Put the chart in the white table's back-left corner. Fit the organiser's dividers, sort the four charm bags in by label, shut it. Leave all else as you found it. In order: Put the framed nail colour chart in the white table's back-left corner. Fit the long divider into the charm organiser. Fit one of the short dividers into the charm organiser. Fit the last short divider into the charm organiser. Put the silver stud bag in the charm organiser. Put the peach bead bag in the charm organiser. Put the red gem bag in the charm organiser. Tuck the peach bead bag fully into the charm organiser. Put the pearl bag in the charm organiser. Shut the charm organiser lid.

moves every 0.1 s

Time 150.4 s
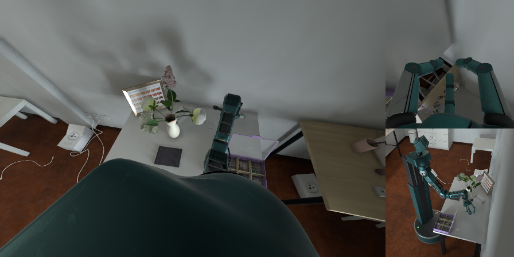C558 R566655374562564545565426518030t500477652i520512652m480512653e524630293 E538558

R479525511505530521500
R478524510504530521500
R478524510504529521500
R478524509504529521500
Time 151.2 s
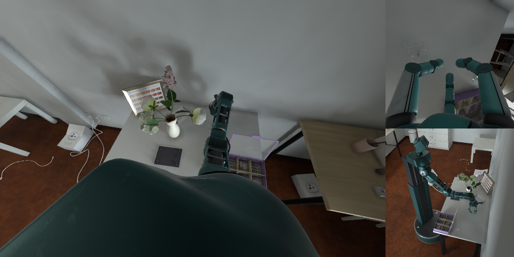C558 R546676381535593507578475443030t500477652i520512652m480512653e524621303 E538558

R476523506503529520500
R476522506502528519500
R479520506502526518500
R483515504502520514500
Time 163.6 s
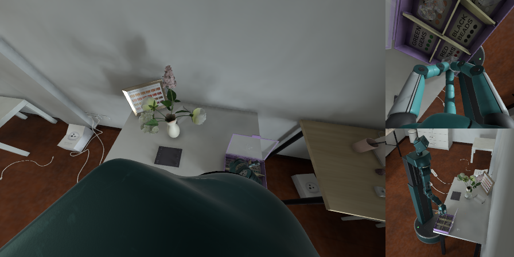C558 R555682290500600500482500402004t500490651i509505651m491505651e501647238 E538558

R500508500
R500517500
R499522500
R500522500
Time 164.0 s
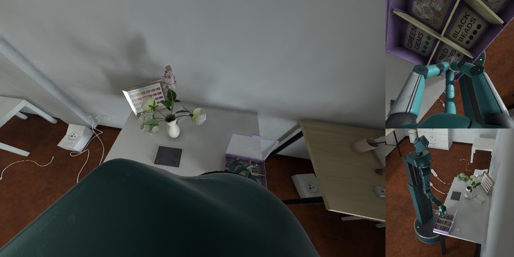C558 R555689290500600500482500402004t500490651i509505651m491505651e499647237 E538558

R500520500
R500516500
R500509500
hold
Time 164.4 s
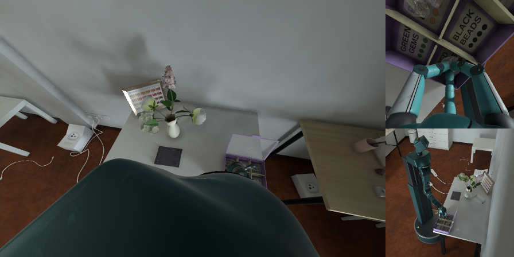C558 R555695290500600500482500402004t500490651i509505651m491505651e498647236 E538558

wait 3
Ri497498499
R500499500t500496501i502501500m498501500
R500497500t500490502i508505501m492505501
R500495500t500488502i511506501m489506502
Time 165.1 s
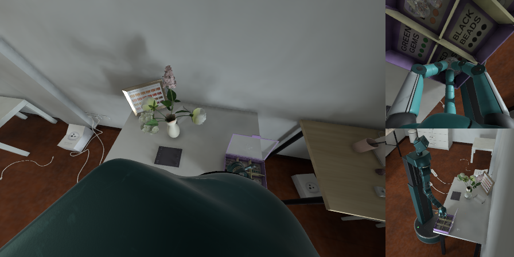C558 R555694290500600500482500402014t500483652i513507652m487507651e498647236 E538558

R500493500t500491501
R500491500
R500490500
R500489500m499501500
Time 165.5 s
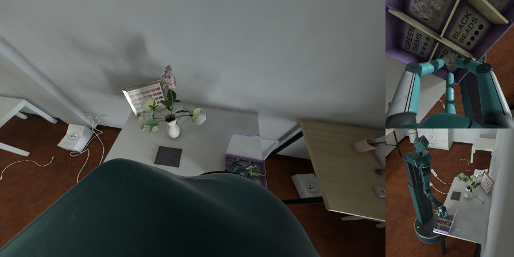C558 R555690290500600500482500402029t500477653i520511653m481511653e498647237 E538558

R500487500
R500485500
R500485500
R500487500
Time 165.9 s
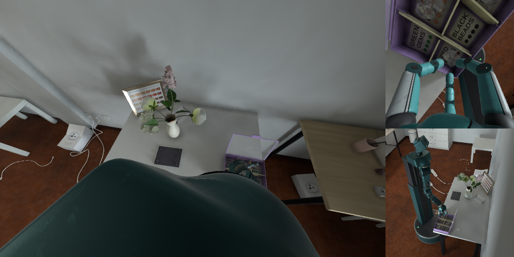C558 R555684290500600500482500402029t500477653i520511653m480512653e500647237 E538558

R501490501
R500493500
hold
R500499500
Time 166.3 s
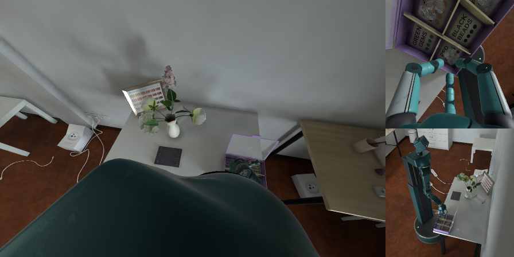C558 R555681291500600500482500402029t500477653i520512653m480512653e501647238 E538558

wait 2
Rt500497501i503502501m497502501
Rt500482504i515509504m485509504
Rt500463505i534520505m466520505
Rt500452501i545526500m455526500
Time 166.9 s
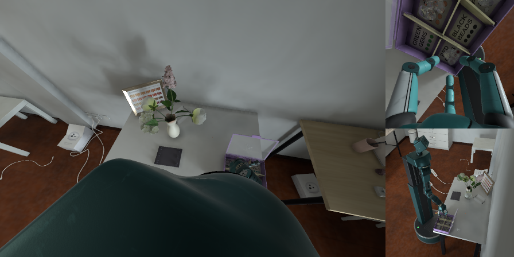C558 R555682291500600500482500402063t500459657i534520657m466520657e501647238 E538558

Rt500459496i539522495m461522495
Rt500474495
Rt500486496
Ri504502499
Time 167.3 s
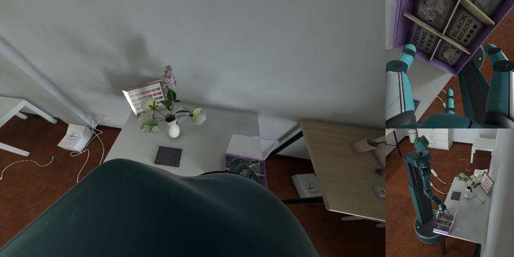C558 R555682291500600500482500402148t500417653i572541653m428541653e501647238 E538558

hold
Rt500500499
Rt500512500i494497500m505497500
Rt500514500i489494500m510494500
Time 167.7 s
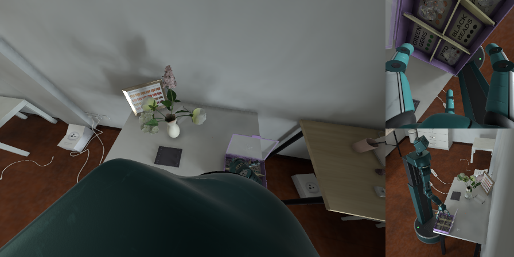C558 R555682291500600500482500402148t500417652i572541653m428541652e501647238 E538558

Rt500512500i490494500m511494500
Rt500507500i491495500m510494500
Rt500505500i490494500m510494500
Rt500505500i490494500m510494500
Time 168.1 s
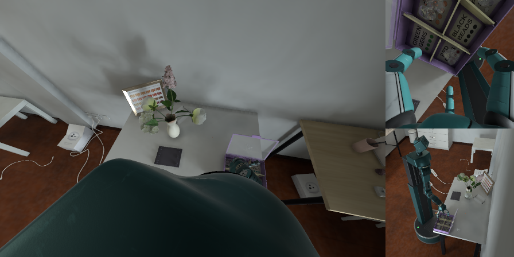C558 R555682291500600500482500402119t500431653i559534653m442533653e501647238 E538558

Rt500505500i490495500m510494500
Rt500507500i490494500m510494500
Rt500508500i490494500m510494500
Rt500508500i490494500m510494500
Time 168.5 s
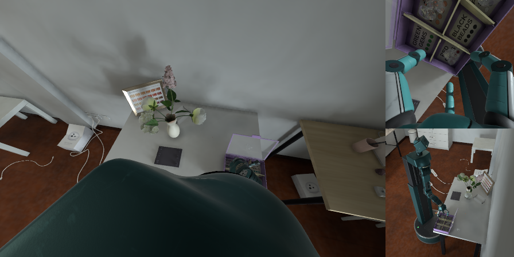C558 R555682291500600500482500402095t500439653i546527653m454526653e501647238 E538558

Rt500508500i490494496m510494495
Rt500509500i490494492m510494491
Rt500509500i490494488m510494487
Rt500510498i489494487m510494488
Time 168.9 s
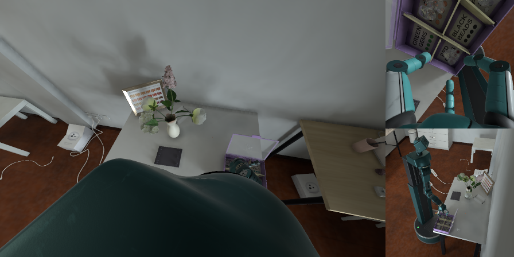C558 R555682291500600500482500402067t500450653i533519645m468519644e501647238 E538558

Rt500512492i490494492m510494493
Rt500512489i491495496m509495497
Rt500512487i492495499m509495499
Rt500511491i490494499m510494499
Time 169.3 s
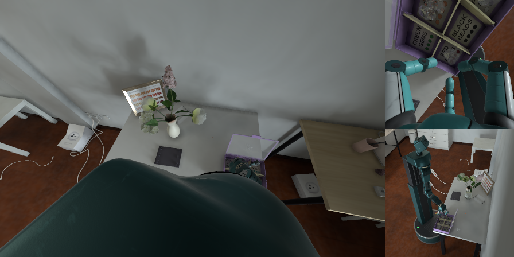C558 R555682291500600500482500402039t500465641i522513637m479512637e501647238 E538558

Rt500508495i495497500m505497500
Rt500506499i495497500m504497500
Rt500505500
Rt500505500
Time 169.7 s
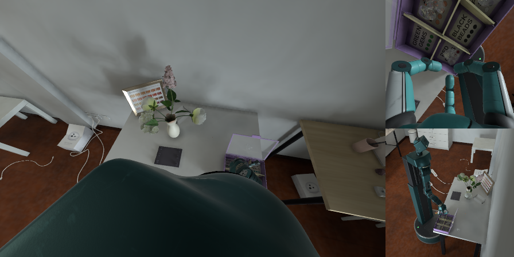C558 R555682291500600500482500402023t500475637i515509637m485508637e501647238 E538558

Rt500507500
Rt500506500
Rt500505500
Rt500501499i498499499m502499499
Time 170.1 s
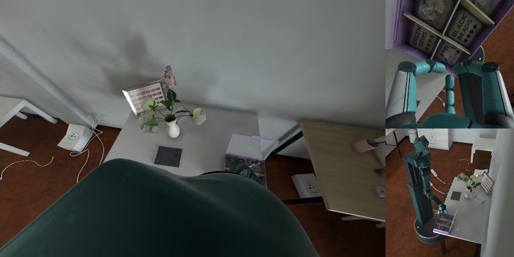C558 R555682291500600500482500402017t500482637i514508637m486508637e501647238 E538558

Rt500502498i496498497m504498497
Rt500502500i500500499m501500500
Ri501501501m499501501
hold
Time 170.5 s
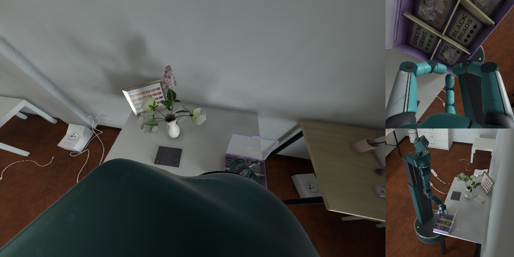C558 R555682291500600500482500402014t500484636i513508636m487507636e501647238 E538558

hold
R495495509500499500500
R490490520501497500500
R484484532502495500500
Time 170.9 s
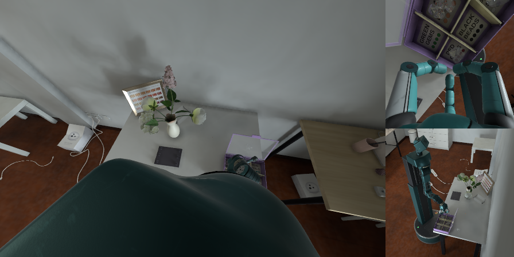C558 R552679296500600501485501401015t500484637i514508637m486508636e503647239 E538558

R481481539502495500500
R478479543502495499500
R477479544503494499500
R476481544504494499500
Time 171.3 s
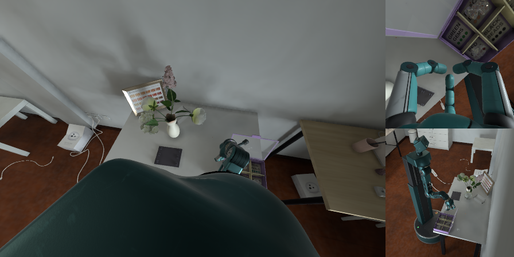C558 R543670314502600504493504400015t500484637i514508637m486508636e510648245 E538558

R476485544504495499500
R475492546503496501500
R476499546503497503500
R480512545502500506500
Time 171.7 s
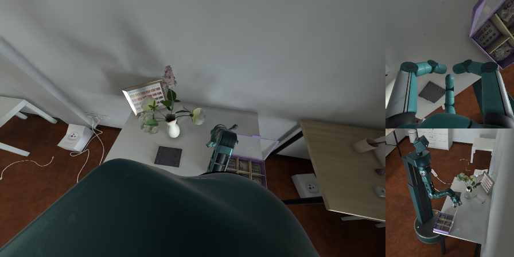C558 R533668333500600508498508400015t500484637i514508637m486508637e514647256 E538558

R486524542501502508500
R496533538500502508500
R506538535499501505500
R512539533497498500500
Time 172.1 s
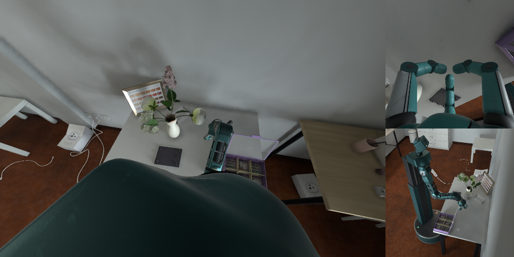C558 R531682349491599505496505400015t500484637i514508637m486508637e516644266 E538558

R512536532496495496500
R509528527497494493500
R506520519498494493500
R504510509
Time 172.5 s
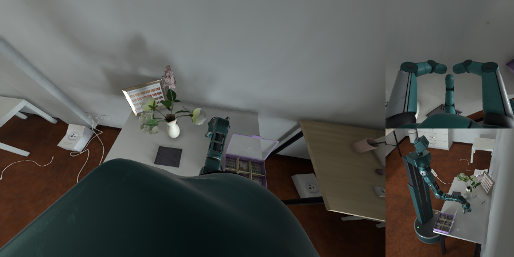C558 R534692358499600500504500400015t500484637i514508637m486508637e518640277 E538558

R502503503500499498500
hold
hold
R501510500
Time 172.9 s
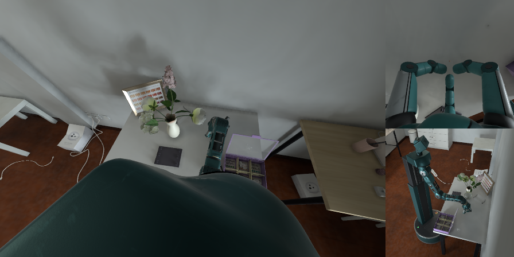C558 R535693359500600500504500400015t500484637i514508637m486508637e518640278 E538558

R501520500
R501522499
R501517499
R501514500
